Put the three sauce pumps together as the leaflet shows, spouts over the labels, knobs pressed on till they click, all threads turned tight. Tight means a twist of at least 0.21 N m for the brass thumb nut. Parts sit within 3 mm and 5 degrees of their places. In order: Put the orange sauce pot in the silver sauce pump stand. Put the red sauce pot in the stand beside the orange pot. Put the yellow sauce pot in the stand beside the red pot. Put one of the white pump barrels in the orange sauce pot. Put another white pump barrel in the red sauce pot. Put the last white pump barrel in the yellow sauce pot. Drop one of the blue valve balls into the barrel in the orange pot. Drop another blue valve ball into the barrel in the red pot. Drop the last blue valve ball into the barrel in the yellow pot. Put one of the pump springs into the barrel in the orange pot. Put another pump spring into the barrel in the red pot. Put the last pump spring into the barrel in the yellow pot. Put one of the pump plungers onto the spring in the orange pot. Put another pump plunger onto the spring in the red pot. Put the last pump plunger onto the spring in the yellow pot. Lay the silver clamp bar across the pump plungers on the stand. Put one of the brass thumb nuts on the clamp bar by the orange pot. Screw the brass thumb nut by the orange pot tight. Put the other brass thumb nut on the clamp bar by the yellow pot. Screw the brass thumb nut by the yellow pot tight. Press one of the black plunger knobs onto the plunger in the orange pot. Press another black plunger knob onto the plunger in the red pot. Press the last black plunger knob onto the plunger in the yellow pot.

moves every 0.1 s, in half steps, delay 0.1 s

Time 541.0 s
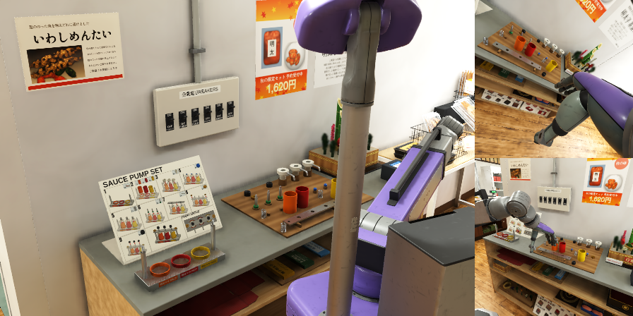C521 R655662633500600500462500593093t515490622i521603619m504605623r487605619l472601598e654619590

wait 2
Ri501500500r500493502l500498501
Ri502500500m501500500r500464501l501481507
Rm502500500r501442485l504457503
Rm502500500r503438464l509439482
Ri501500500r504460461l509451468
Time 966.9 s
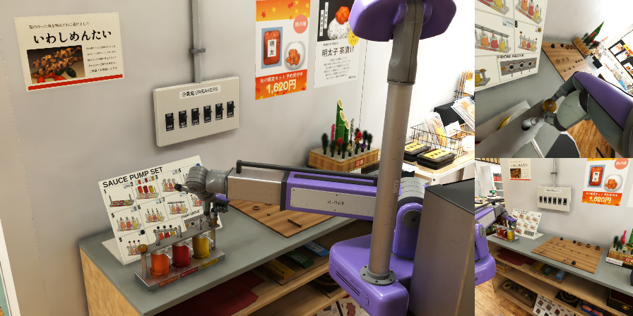C521 R480695614501600500546500589006t516528622i515566623m507532570r493529564l483531557e495645582

R502498502500426500500t500499500i500501500r500500499l499500500
R502498502498404500500
R502498500498392502500t499497499i500504500l501500500
R502498500500390502500t499497499
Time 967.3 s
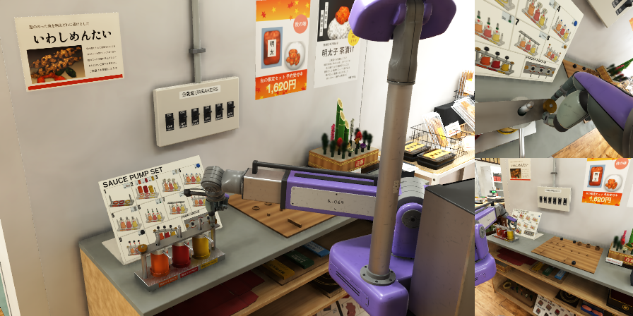C521 R480695615502600499492501600010t516525623i515569623m507532570r493529564l482531556e507645581

R502498500500390504500m500500502r500500502l501500502
R502498502500388504500m500500506r500499505l500501505
R502496502498390504500m500500509r499501510l500500506
R502496502498390502500m500502510l500501509
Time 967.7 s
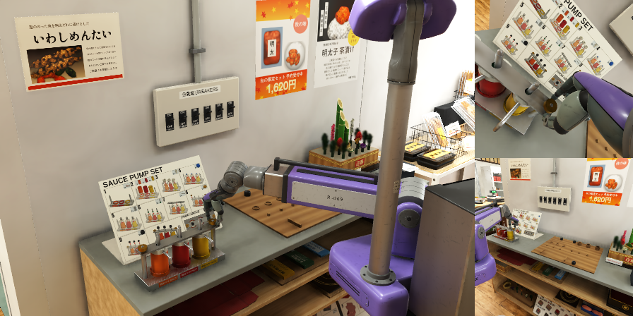C521 R480695615502600500427501568014t515523622i515571623m507532573r493528567l483531559e524645588

R500496502498390502500m500502506r499502507l499501507
R500498502498390504500m500501504r499502505l499501507
R500498502498390504500t500501500m500501503l500501502
R502498502498396504500r500501502l500501502
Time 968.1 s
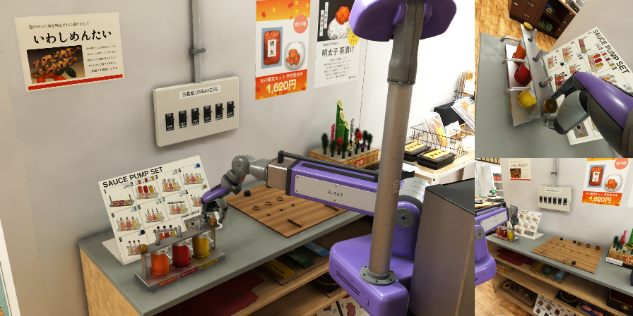C521 R480695615502600500401502510015t515522622i515572623m507534581r491530576l482532567e529645603

R500496502498430502500m499501503l500500502
R502496500496468502500m499501503l500500502
Rl500500502
Rm500501502
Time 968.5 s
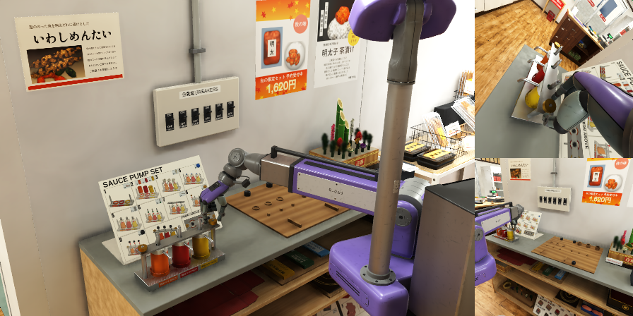C521 R479695615500600500408500461015t515523622i515572623m506535585r491531578l482532570e525645615

Rm500501501
R500500500t500502500m500501501
R500500500500502500500t500504500i500498500
R500500498500504500500
Rt500504500i500498500
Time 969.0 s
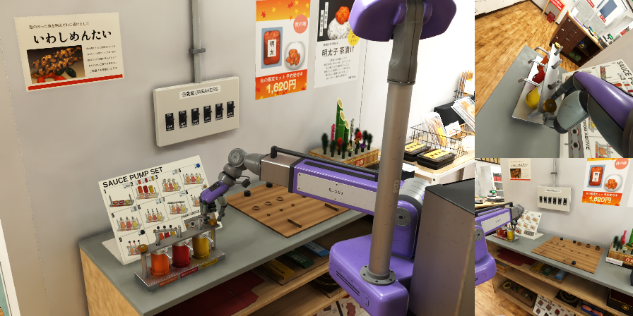C521 R479695615500600499408500462013t516525622i515571623m506536587r491532578l482532570e525646615

R502498498500504500500t500499500i500498500
R502498500500504500500i500498500
R502498500500508500500i500498500
R502498500500512500500t500499500i500497500
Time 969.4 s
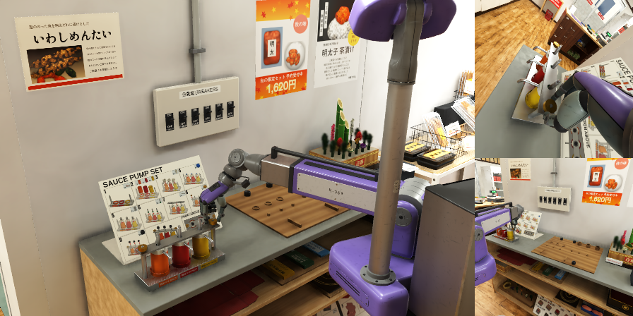C521 R479695615500600499407500464011t515526622i515569623m506536587r491532578l482532570e525646615

R502498500502522500500
R504498500502536500500i500497500
R504498500500560500500t500504499i500497499
R504498500500584500500t501513497i502487498m500499497r500499496l501499498
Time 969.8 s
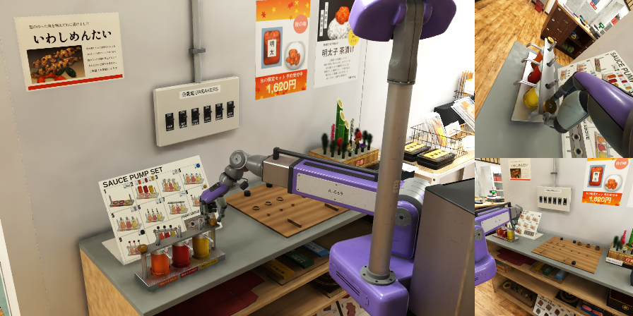C521 R479695615501600500402501478011t515525622i515567623m506536587r491532578l482532570e527646611

R504498500502600500500t502521493i503478494m500498496l501499496
R504498500502606500500t503523492i504475493m500498496r500499496l502499496
R504498498502608500500i504474492m500498496r500499496l502500496
R504498498502608500500m501498496r500499496l502500496
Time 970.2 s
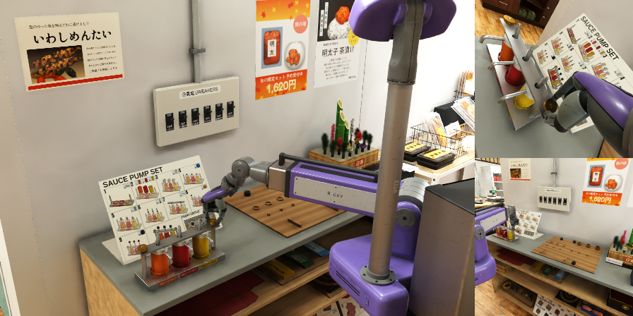C521 R479696615501600499405501531007t515528621i516566623m506535584r492531576l482531567e529646597

R502498498502610498500m501499496r500499496l501499496
R502498498502608498500m501499496r500499496l501499496
R502498498502608498500t504522492m500499496r500499496l500499496
R504498498502608498500t505522492m500499496r500499496
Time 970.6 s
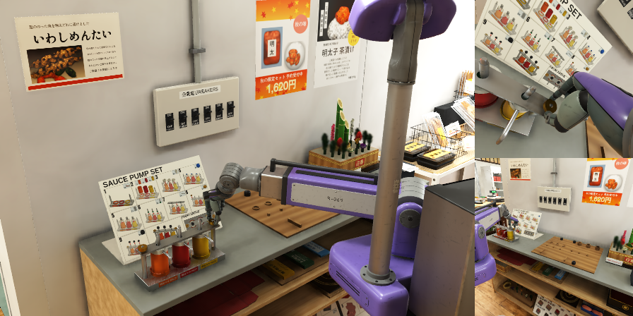C521 R480696615500600498458501591006t514528621i518565623m507533579r492529571l484530562e519645584

R502498498502610498500m500499496r500499496l500500498
R502498498502610496500t505522492i501475492m500499496r500500496l500501498
R502498498500588496500
R502498498500548496500t505523492m500500497r500500497
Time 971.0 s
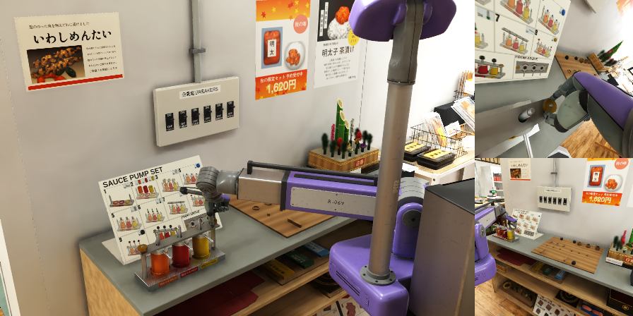C521 R480696615499600500529500596005t515528621i518565623m507532574r492528567l483530558e501646581

hold
Rt503519493i503480494m500501498r500500497
Rt501512496i502487497m500501498l501500500
Rt500507498i501492498
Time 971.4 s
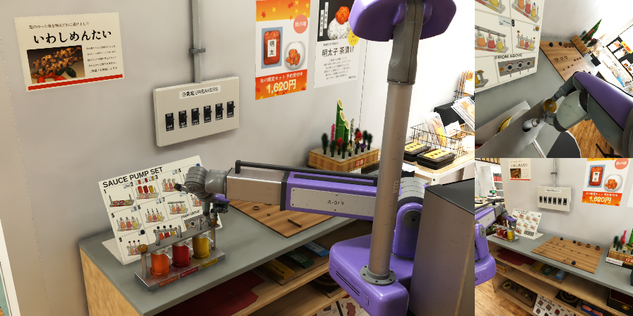C521 R480696614500600500549500587005t518528622i515565623m507532571r492528565l483531557e494646582

R502496500500496500500t500502500i500497500m500500501r499500500l500500501
R502496500500488500500t499500500i500499500m500499501r500500501l500500501
R502498500500472500500t500499500i500499500
R502498500500452500500i501500500
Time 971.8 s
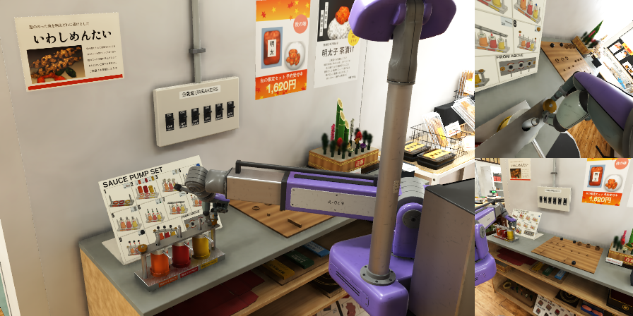C521 R480695614501600500546500589007t518527622i515567623m507532570r492528565l483531557e495646582

R502498500498426502500t500499500i500501500
R502498502498404502500t500497500i500503500
R502498502500394502500i500503500
R502498500500390502500i500502500
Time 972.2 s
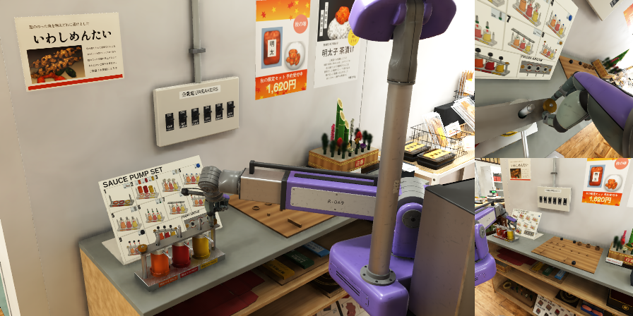C521 R480695614501600499511501599009t518526622i515568623m507531571r492528565l483531557e507645581

R502498500500390502500t499499500m500500503r500500503l500500502
R502498502500390504500m500501506r500500505l500499506
R502496502498390504500t498500500i500501500m499503512r499502508l499501507
R502496502498390504500r499502507l500500507
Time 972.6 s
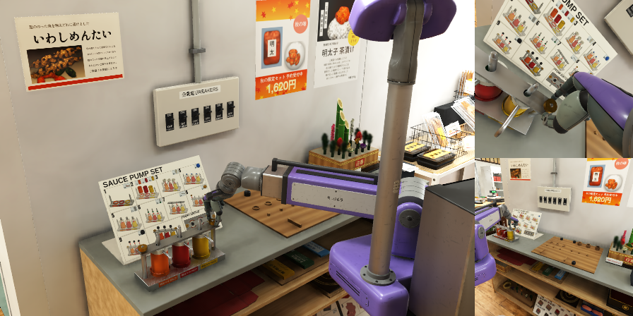C521 R480696614502600500441502580012t517523622i515571623m507531572r492528567l483531558e524645587

R500496502498390504500l500502508
R500498502498390504500m500501503r500501504l500501506
R500498502498390502500t499500500m500501503r500501503l500501505
R502498502498396502500m500501503
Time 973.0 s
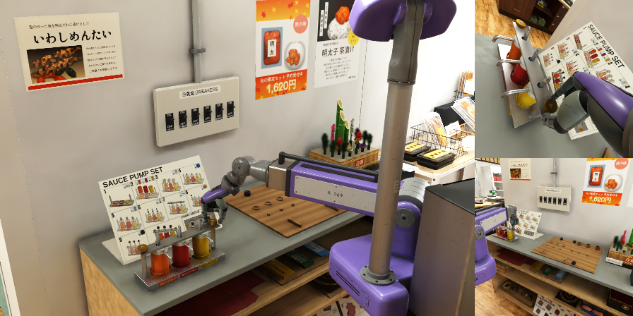C521 R480695614501600500401501510014t516523622i515572623m506534583r491531576l482532568e529645603

R502496502498430502500
R502496500496470502500m500501502
Rm500501501
hold
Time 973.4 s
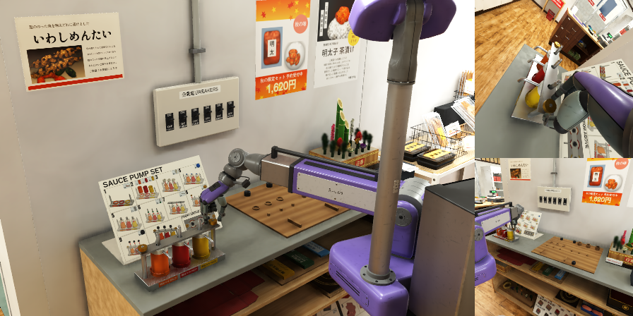C521 R479695615500600501407501463015t515523622i515572623m506535586r491531578l482532570e525645615

hold
R500500500t500503500i500496500
R500500500500502500500t500505500i500494499
R502500500500504500500
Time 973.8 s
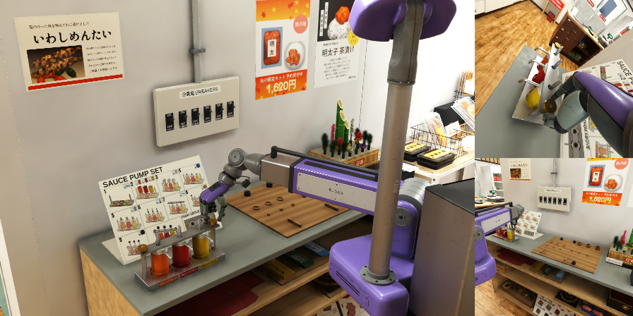C521 R479695615500600499408500462014t515524622i515571623m506536587r491531578l482532570e525645615

Rt500504500i500495499
R502498500500504500500t500503499i500498500
R502498500500506500500t502512496i502488498m500499497r500499496l500500498
R502498500500510500500t502520493i503479495m500498496l501499496
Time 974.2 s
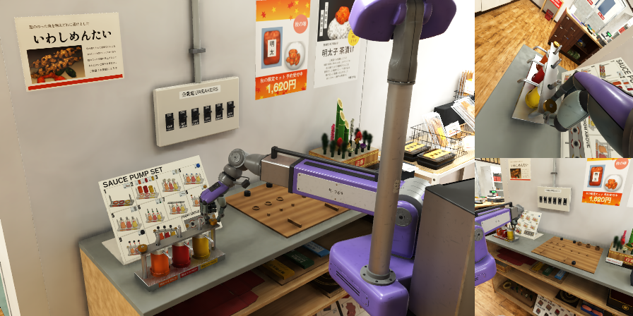C521 R479695615501600499407500464009t515527622i515567623m506536587r491531578l482532570e525646615

R502498500500516500500t503522492i504477494m500498496r500499496l502499496
R502498500500530500500t503522492i504477493m500498496r500499496l502500496
R504498500502546500500t503523491m500498496r500499496l502500496
R504498498502572500500m500499496r500499496l501499496
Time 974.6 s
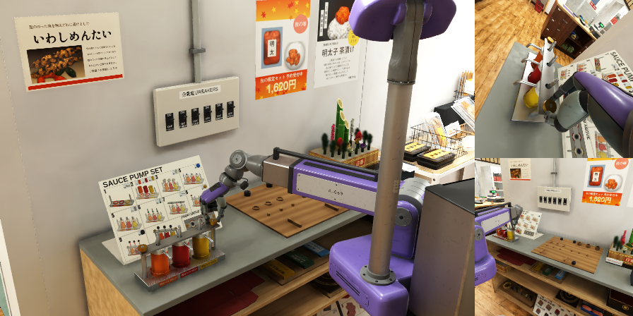C521 R479696615501600499402500479006t514528621i518565623m506534582r492530574l483531565e526646612

R504498498502594500500t505523491m500499496r500499496l500499496
R504498498500604500500i501477493m500499496r500499496l500499497
R504498498502608500500t507522492m500499496r500499496l500500498
R504498498502608500500m501499496r500499496l500501498
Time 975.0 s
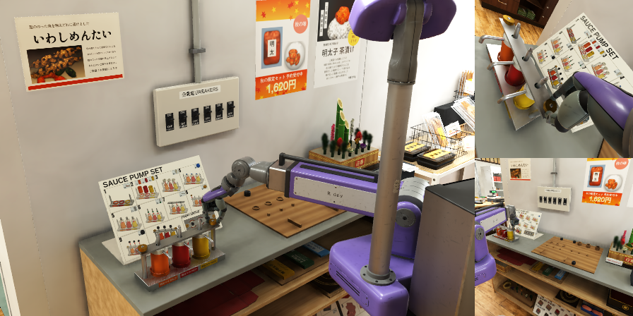C521 R480696615501600499405501531004t513529621i518566623m506532577r492529570l484530560e529646599

R502498498502610500500
R502498498502608500500m500500497r500500496l500501498
R502498498502608498500
R502498498502608498500
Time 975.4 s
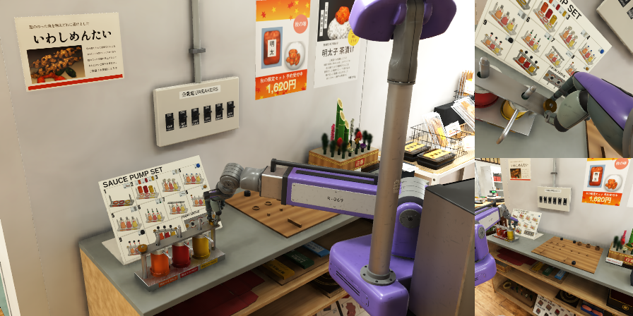C521 R480696615500600499458501591004t515529621i517566623m507532573r492528566l483531557e521646585

R502498498502608498500m500501498r500500497
R502498500502610498500
R502498500500604496500
R502498500500568496500
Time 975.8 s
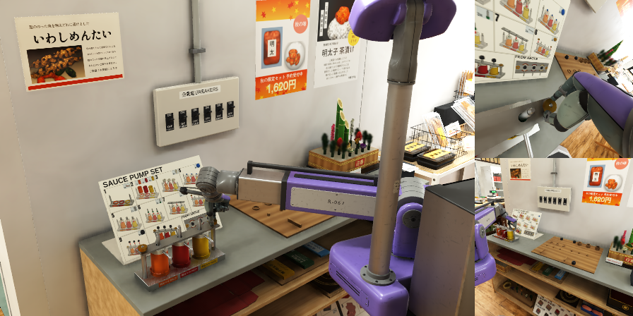C521 R480696614499600500529500596005t516529621i517566623m507533571r492528564l483531556e503646580

hold
hold
hold
R502498500500496500500t502512496i501488497r500500499
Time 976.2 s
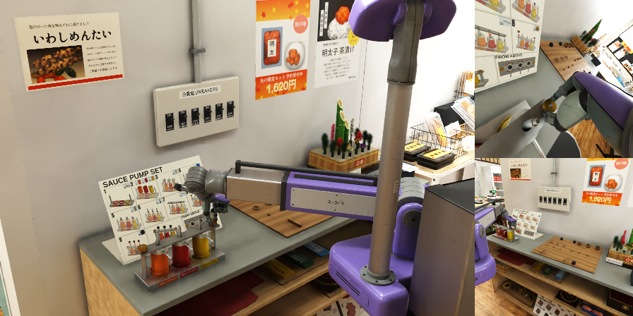C521 R480696614500600500548500588005t516529622i517565623m507533570r492528564l483531556e494646582

R502498500500490500500t499500500i500501500r500500501
R502498500500474500500t500499500r499500500
R502498502498456500500r500500499
R502498502498432502500t500499500i501500500r500500499
